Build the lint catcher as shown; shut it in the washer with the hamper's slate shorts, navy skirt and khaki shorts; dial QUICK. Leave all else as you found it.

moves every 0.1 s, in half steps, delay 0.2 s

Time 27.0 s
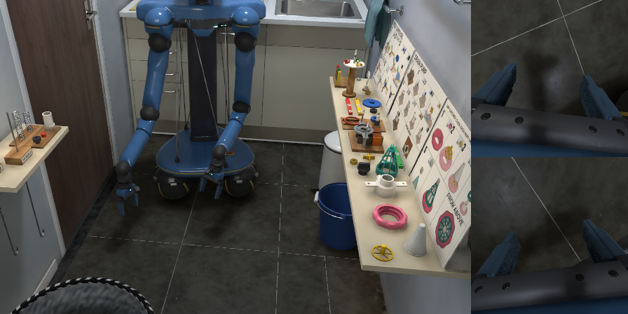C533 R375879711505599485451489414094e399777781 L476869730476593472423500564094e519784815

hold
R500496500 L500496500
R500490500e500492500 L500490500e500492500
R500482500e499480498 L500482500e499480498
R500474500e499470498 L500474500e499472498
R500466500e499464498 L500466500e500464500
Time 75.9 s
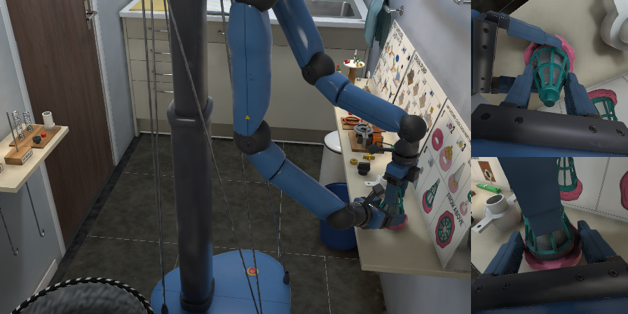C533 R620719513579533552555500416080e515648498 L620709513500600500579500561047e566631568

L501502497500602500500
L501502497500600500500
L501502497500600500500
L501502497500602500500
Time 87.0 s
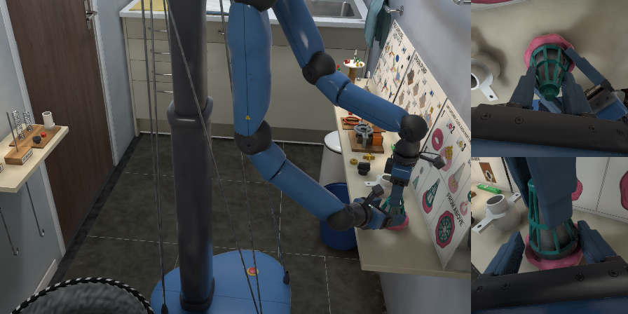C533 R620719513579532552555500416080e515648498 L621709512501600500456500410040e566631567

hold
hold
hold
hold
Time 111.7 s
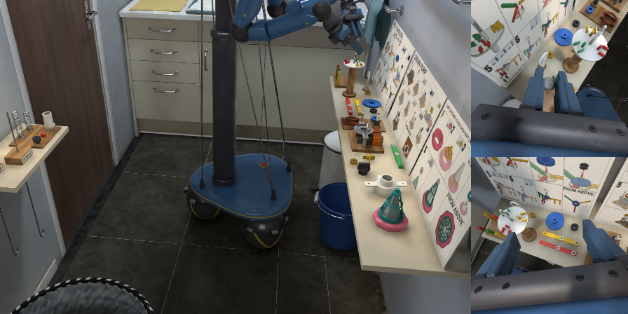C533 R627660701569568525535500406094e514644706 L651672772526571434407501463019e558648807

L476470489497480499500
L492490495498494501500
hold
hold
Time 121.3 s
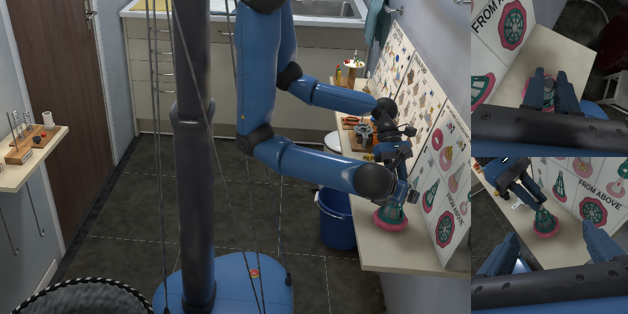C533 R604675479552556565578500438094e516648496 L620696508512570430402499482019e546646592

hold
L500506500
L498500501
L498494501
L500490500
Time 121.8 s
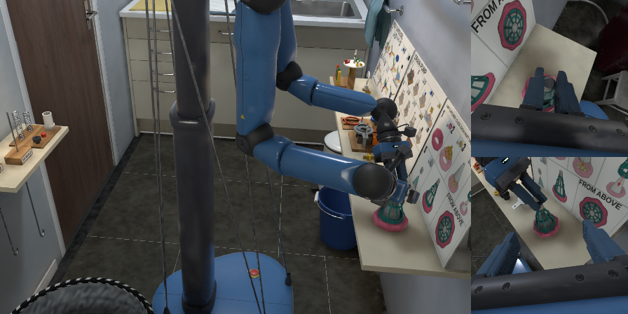C533 R604676479552556565578500438094e516648496 L620696508512570430402499482019e546646592

L500486500
L500484500
hold
L500496500
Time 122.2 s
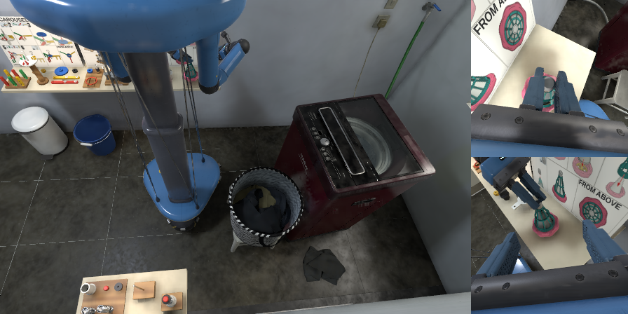C557 R479747583426556537544500590094e481719493 L448766593566571527538499408019e382717502

hold
hold
R539478497498518501500 L500484500
R578458493496536499500 L499468498
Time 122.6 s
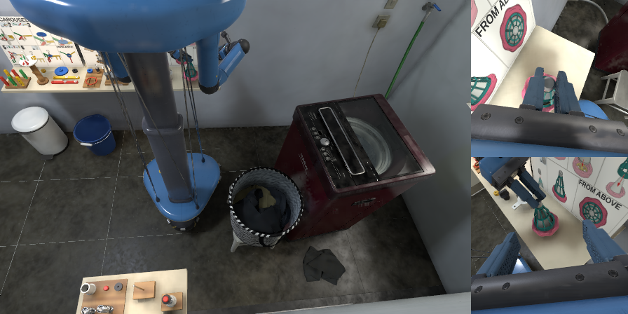C557 R479747583426556537544500590094e481719493 L448764593566571527538499408019e382717502

R590450491495542498500 L499462498
R590450491495544498500 L497462499
R590450491495544498500 L496460501500498500500
R591450493495542498500 L494460502500496500500
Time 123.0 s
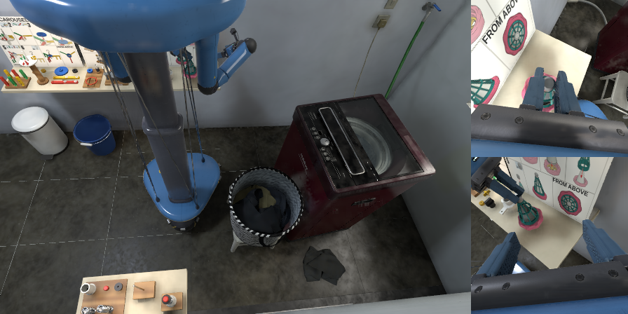C557 R495738582438558553566502575094e480719492 L447758592566571527538499408019e382717502

R593450492495542498500 L490460502
R595452491495542498500 L488458502502496499500
R594450489495542498500 L488456502502494499500
R594450489495544498500 L485456501500494500500
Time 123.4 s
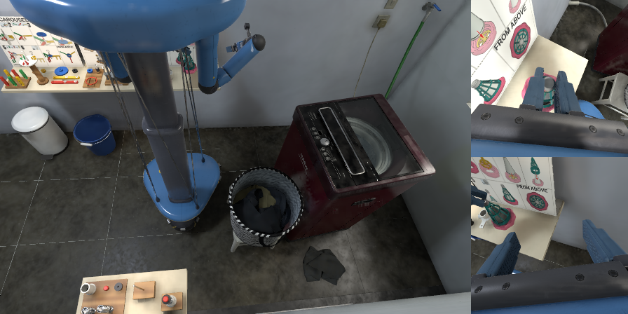C557 R516727579458561567586503550094e481719493 L446749593565571528540499409019e381717501

R593450488495544498500 L484454502500494500500
R593450488495542498500 L482454502500492500500
R593450488495542498500 L480454503500492500500
R593452488495542498500 L480454503500492500500
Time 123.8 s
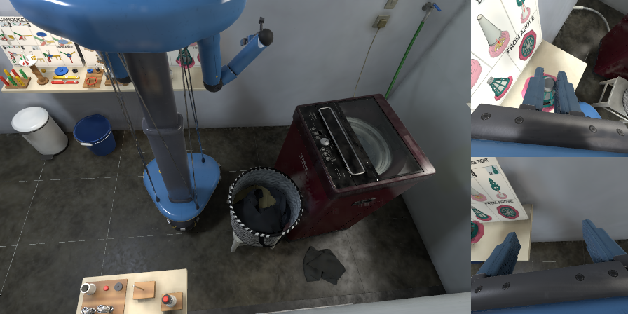C557 R536716577483564575598504519094e487719497 L442739593563570532545500411019e381717501

R595450487495542498500 L480454503500492500500
R595450485495542498500 L482454502500494500500
R592450484495542498500 L482454502501494502500
R586454484495540498500 L482458502501492502500
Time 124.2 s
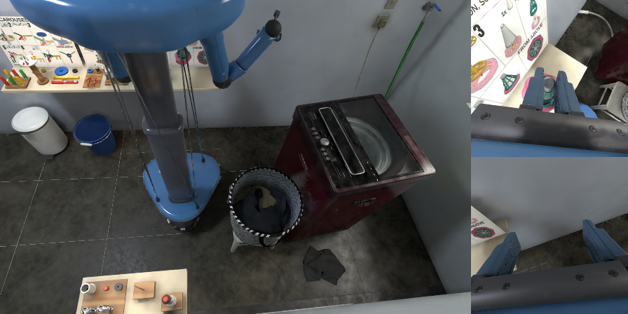C557 R558705574508568573599503487094e497718502 L438729594561571536551500414019e380717501

R552472490497526499500 L488474502
R516490496
hold
R498500501
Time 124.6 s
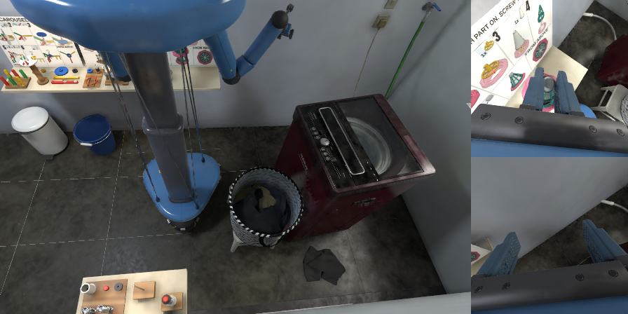C557 R572697571525569568593501464094e508715507 L435722594559571538554501416019e380717503

hold
B502500495
B506499487
B511497477
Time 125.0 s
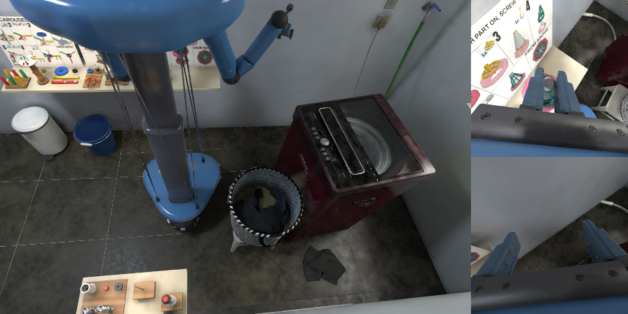C557 R572697571525569568593501464094e508715507 L435722594559571538554501416019e381717503

B515496468
B518495459
B522494452
B526493444
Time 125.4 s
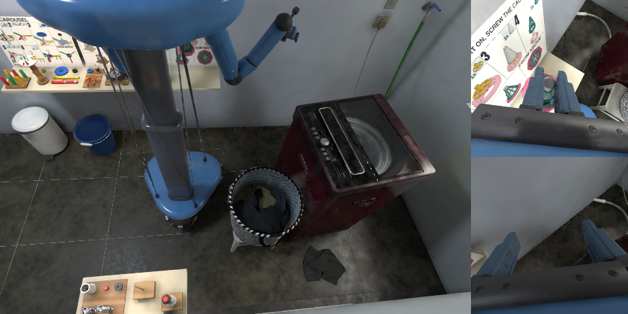C557 R580697564531569565590501457094e511715506 L446722599562571533547501412019e384717511

B528492438
B530491433
R502500499 B532490428
B534489424
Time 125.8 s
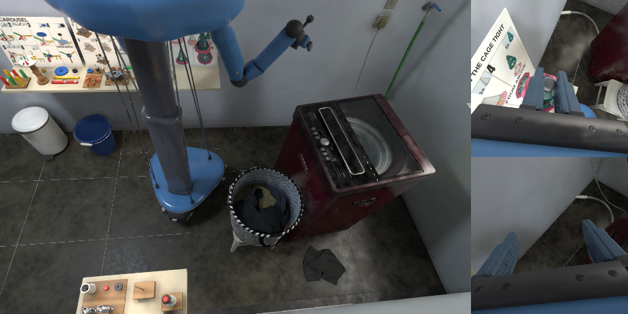C557 R598697548542569559581501442094e518715503 L471722606567571522530500405019e394717530

B535489422
B535489421
B535489421
B534490423
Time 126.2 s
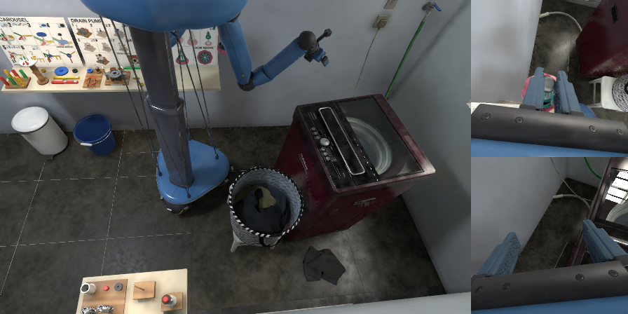C557 R616697522554569547565501424094e528715497 L506722608570571505507500400019e412717552

B533490424
B532490428
B531491433
B527493439
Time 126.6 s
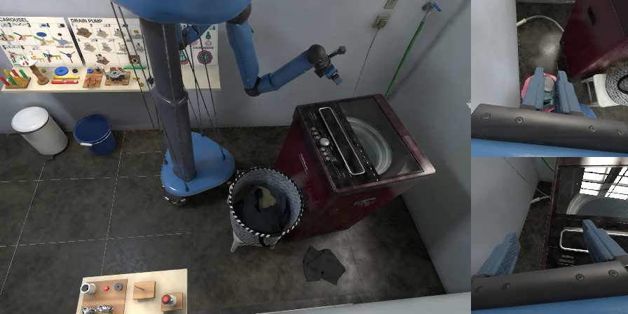C557 R626697496563569535548501412094e535715489 L537722603570571490486500401019e436717569

R497500499498500501500 B524493445
B521494452
R497496497 B518495461
B514497469
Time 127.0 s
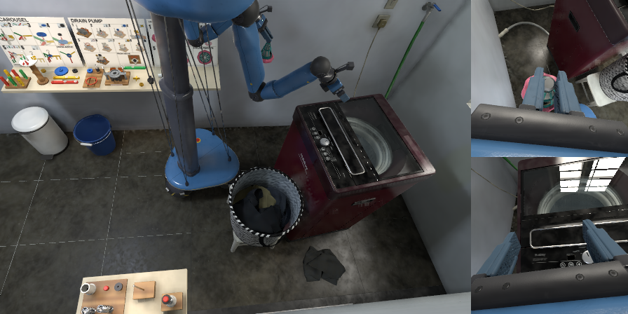C557 R630698468569570521528500404094e540715481 L566722591566571476465500406019e459717579

B510498478
B506499488
hold
hold
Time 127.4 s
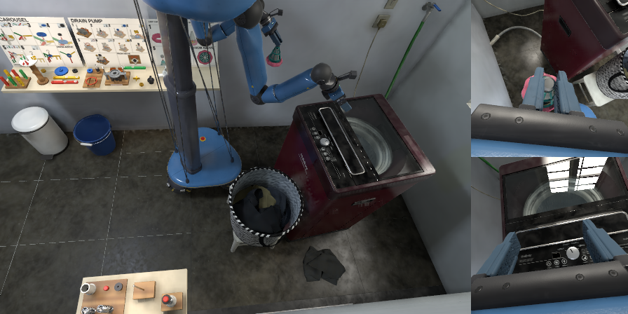C557 R631698456570570515520500402094e542714476 L577722585564571470457500410019e470717582

hold
hold
hold
hold
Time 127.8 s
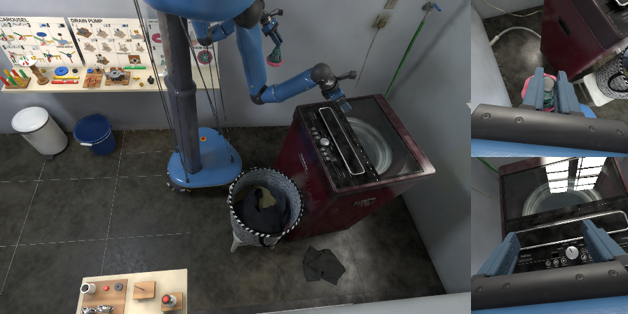C557 R630697456570570514520500402094e542714476 L577722585564571470457501410019e471717582

R498496518475496494500
R492490537447490487500
R489486546437488484500
R489486546440490486500
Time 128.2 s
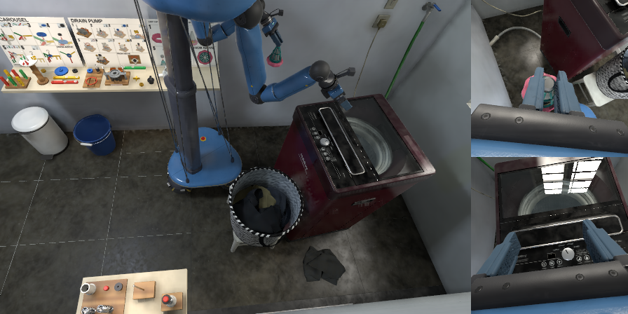C557 R630697458572569507522486403094e541715478 L577722585564571470457501410019e471717582

R490486544440490486500
R493486541440488486500
R494486543440488486500
R492486543440490486500
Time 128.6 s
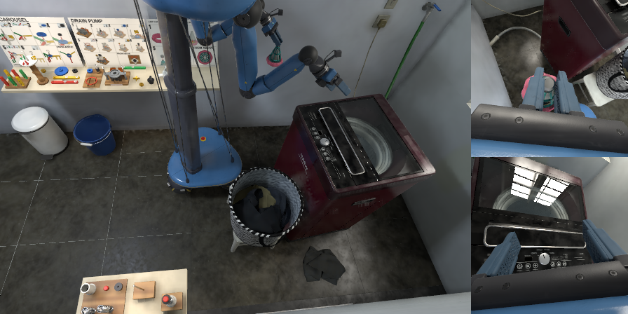C557 R628694469580558482526441423094e530718488 L577722585564571470457500410019e471717582

R491484546439490484500
R492482548441488483500
R492482548441488485500
R493484545444490486500
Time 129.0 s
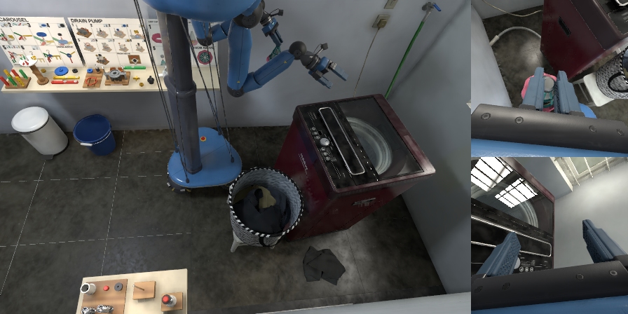C557 R627691479587536467522411461094e515719491 L577722585564571470457501410019e471717582

R495492527465494491500
R498498507
hold
hold
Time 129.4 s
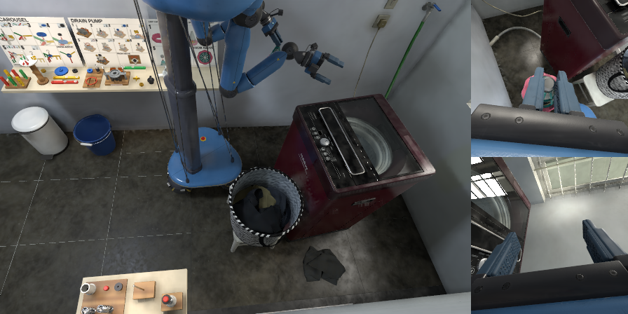C557 R625688487591517463516402494094e506719488 L577722585564571470457501410019e471717582

hold
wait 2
R499498498
hold
hold
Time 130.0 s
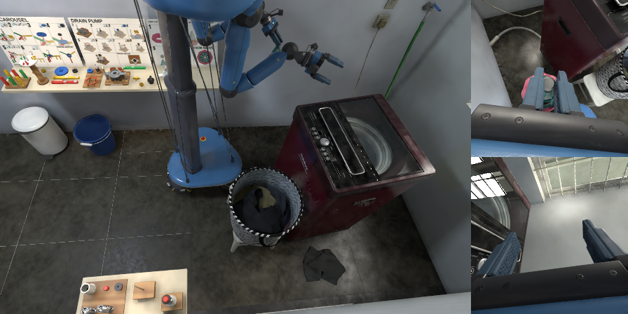C557 R625688486591518463516402493094e506718488 L577722585564571470457501410019e471717582

hold
R498502501 L500502500
R498510501e497510499 L500508500e500510500
R500522500e500522500 L498520501e500522500
R500530500e500534500 L498530501e500534500
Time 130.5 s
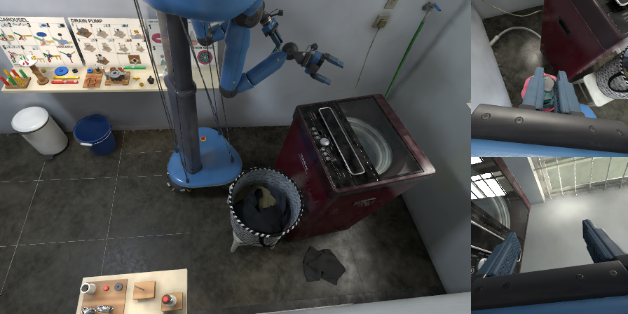C557 R625688486591518463516402493094e506718488 L577723585564571470457501410019e471717582

R500538500e500538500 L500538500e500540500
R500548500e496540499 L500548500e497542499
R500550500e493540498 L500550500e496542499
R499544498e497540499 L500542500e497540499
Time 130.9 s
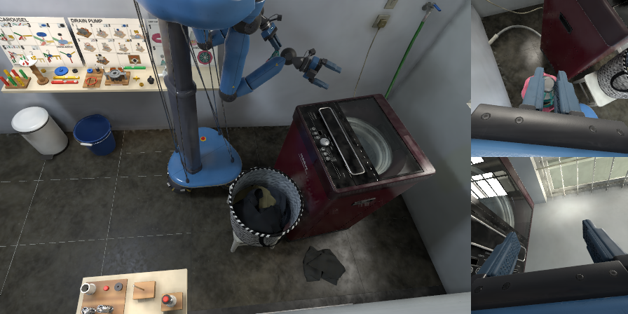C557 R625696486591518463516402493094e505725488 L577730585564571470457501410019e471723582

R499540498e500540500 L499538498e500540500
R500538500e500540500 L499538498e500540500
R500540500e500540500 L500538500e500540500
R500538500e500540500 L500536500e501540502
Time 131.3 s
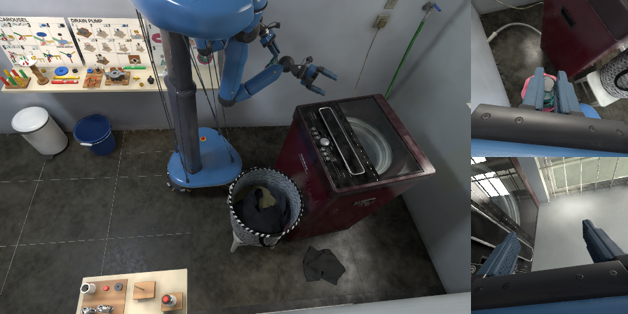C557 R625706486591517463516402493094e505734488 L577741585564571470457501410019e471733582

R498538501e500540500 L500538500e500540500
R498536501e500540500 L500536500e500540500
R500538500e500540500 L498538501e500540500
R499540498e500540500 L498538501e500540500
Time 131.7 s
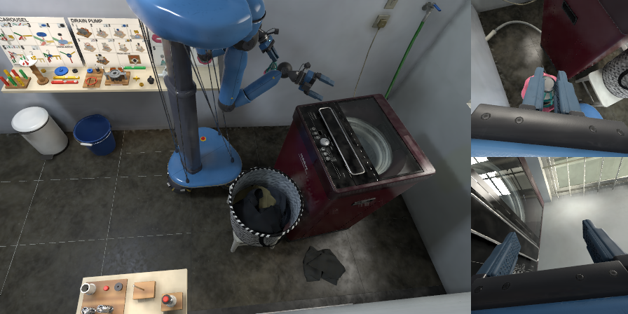C557 R625715486591518463516402493094e505743488 L577749585564571470457501410019e471741582

R499540498e500540500 L500540500e500540500
R500538500e500540500 L500538500e500540500
R500538500e500540500 L500538500e500540500
R500538500e500540500 L500538500e500540500
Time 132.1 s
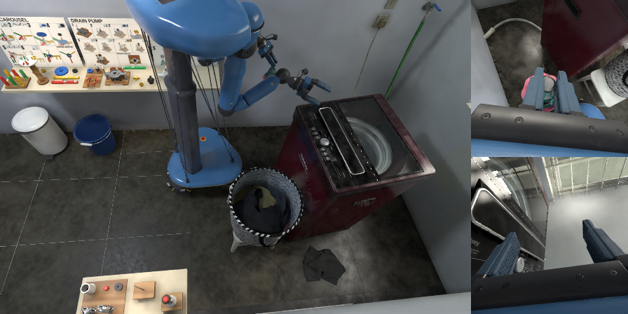C557 R625724486591518463516402493094e505752488 L577758585564571470457501410019e471750582

R500538500e500540500 L500538500e500540500
R500538500e500540500 L500538500e500540500
R498536501e502540499 L500534500e503540501
R498526501e507540502 L500524500e505538502
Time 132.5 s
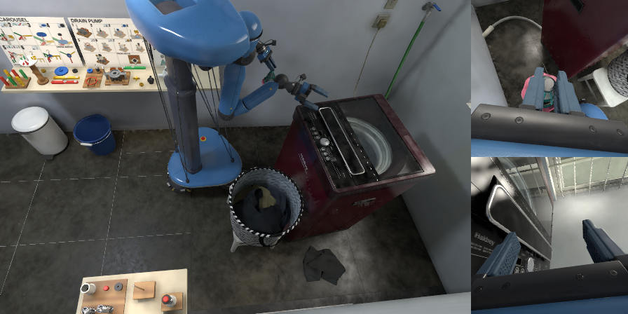C557 R625733486591517463516402493094e505761488 L577767585564571470457501410019e471759582

R500514500e505526502 L498514501e504526501
hold
hold
hold
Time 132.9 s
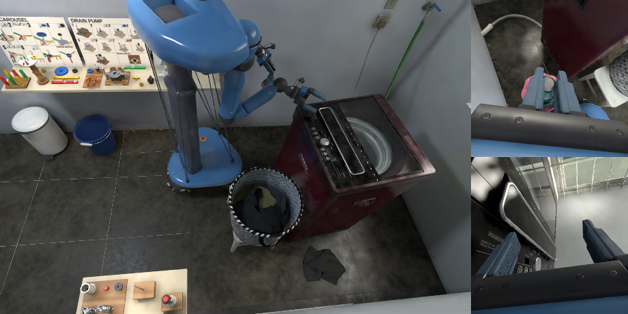C557 R625738486591517463516402493094e506769488 L577772585564571470457501410019e471767582

hold
R500502500
R502504499
R504514501
R507524502
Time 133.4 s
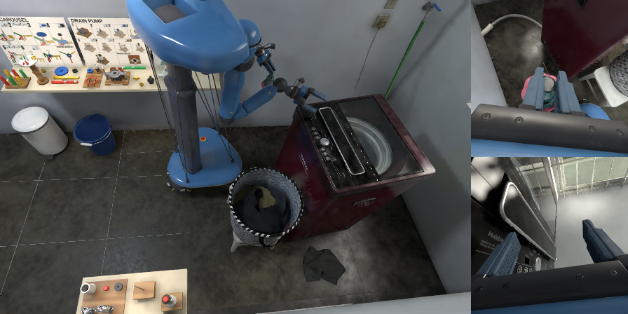C557 R625738486591518463516402493094e506768488 L577772585564571470457501410019e471767582

R507528502
R509526501
R514516503
R518506504
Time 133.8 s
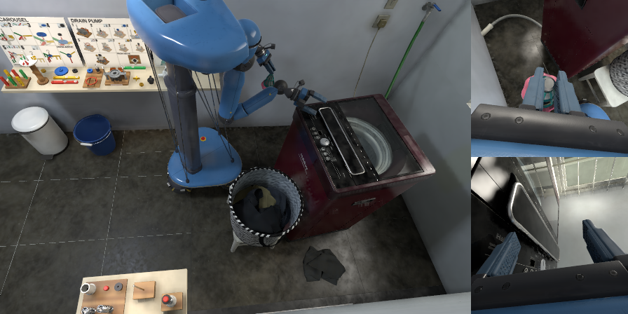C557 R626741486591518463516402493094e505768488 L577772585564571470457501410019e471767582

R518502504
R517500505
R517500505
R514494503
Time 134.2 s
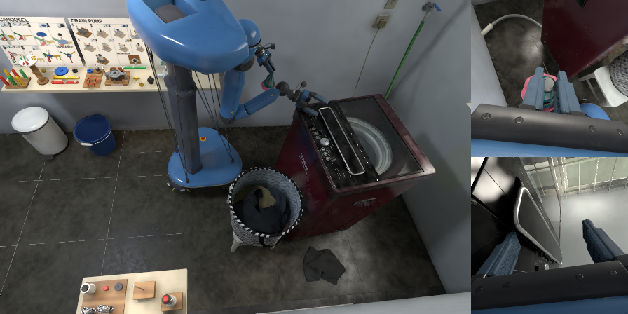C557 R630745487591517463516402493094e507769488 L577772585564571470457501410019e471767582

R510478503
R510456503
R512436504
R517428505499498496497 L500500500
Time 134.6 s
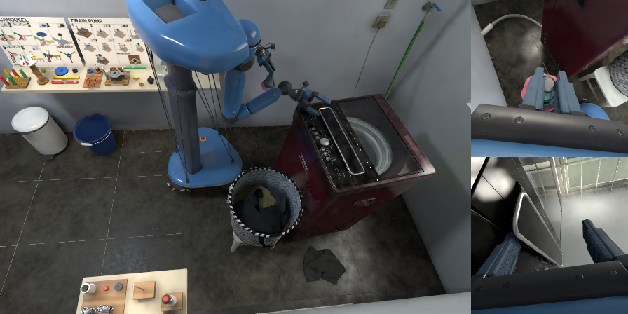C557 R633744488591519463518402494094e511769490 L577772585564571470457501410019e471767582

R524424508498498501500
R533426509499500503500
R541430513499498504500
R545430513500494506497
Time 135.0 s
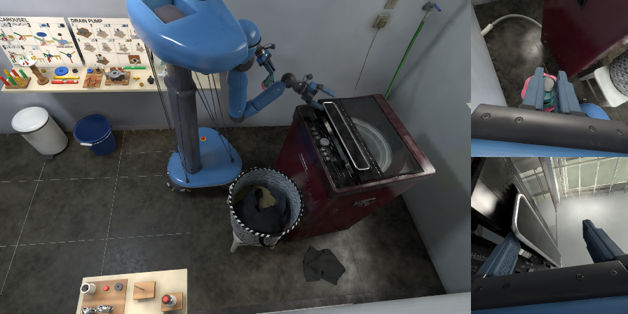C557 R635731488590522464522403495094e523769493 L577772585564571470457501410019e471767582

R550424514498492507500
R552418515499492509497
R559412515500492511500
R564410517500492511497
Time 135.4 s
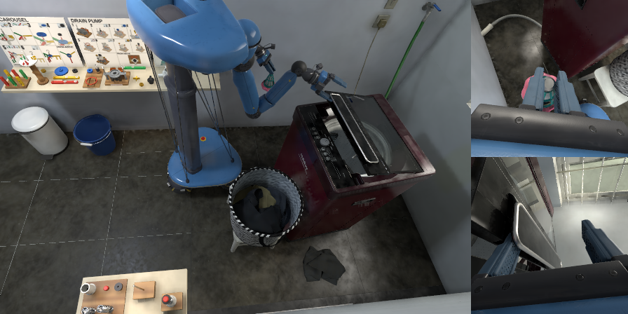C557 R643717491590529466530405498091e545765499 L577772585564571470457501410019e471767582

R573412518499492509500
R577418519499492509497
R581422520501490508500
R588424521501490504497
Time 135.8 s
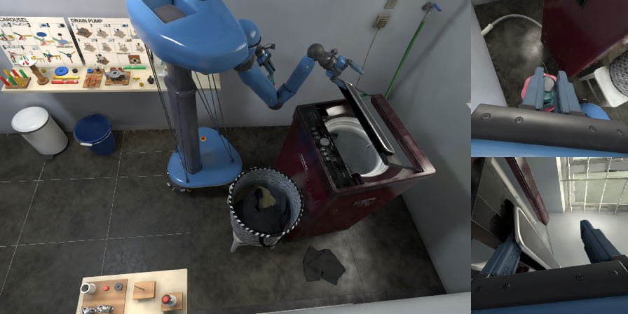C557 R655699494588539471541409501088e573749504 L577772585564571470457501410019e471767582

R596428525501488496500
R603430527502484487500
R613436530503482480500
R622442532505480473500
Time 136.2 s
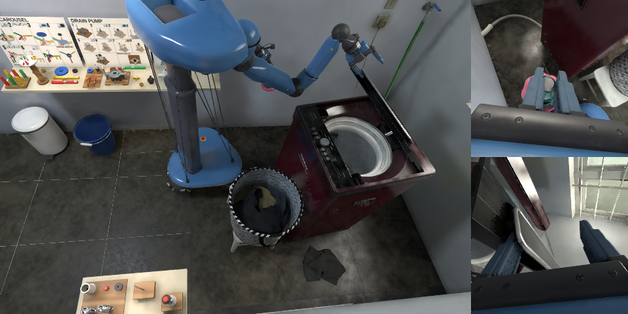C557 R670685497579555473557418502086e593726507 L577772585564571470457501410019e471767582

R629450534505476466500
R630464536508472459497
R636472540510468452500
R649474542510464445500
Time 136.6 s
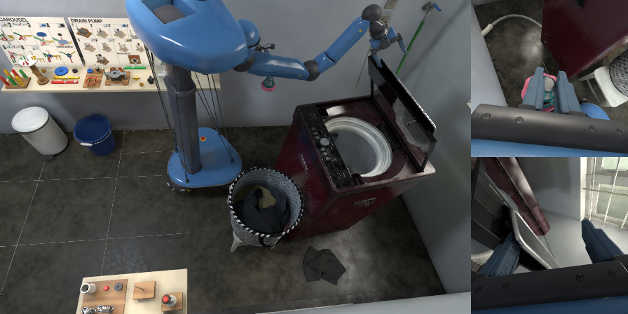C557 R687675501570566474569428502091e604700508 L576772584564571470457501410019e471767582

R659480547509462442497
R669484550509458437500
R492508501499500496500 B500500500
R476512498
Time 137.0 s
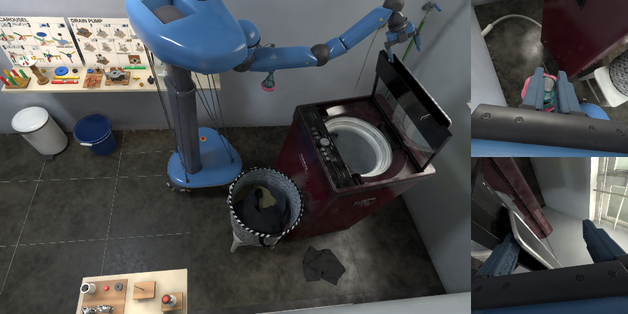C557 R701670503560576474578438499094e607678508 L576771584564571470457501410019e471767582

R503500508500500500500
R530512525498488484497
R512552517499490485497
hold
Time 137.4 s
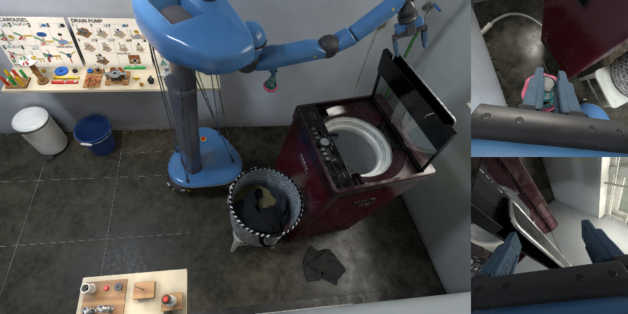C557 R703663503552580471583444495090e606663508 L581773585563572470457500410019e472767582

hold
R532522506502498493497
hold
R498498507501500496497
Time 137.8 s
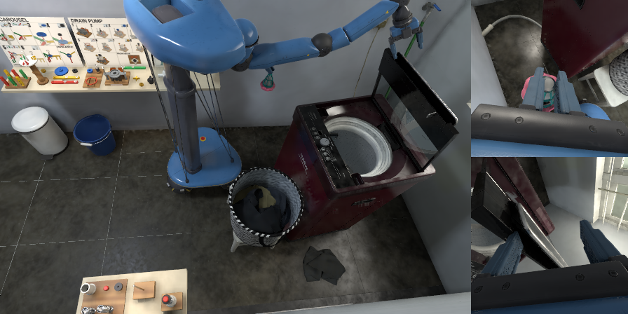C557 R702668504556578473581441498086e606669508 L576772584564571470457501410019e471767582

hold
R498496505503500497497
hold
R500496506501500497497
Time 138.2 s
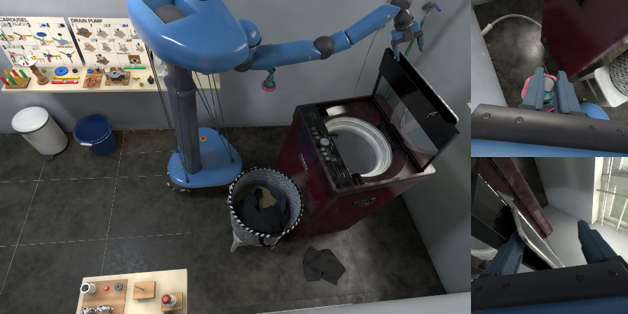C557 R704670504557577473580440499081e607671508 L577772584564571470457501410019e471767582

R498496507
R498496505500502500497
R498496505
R498494505502500499497
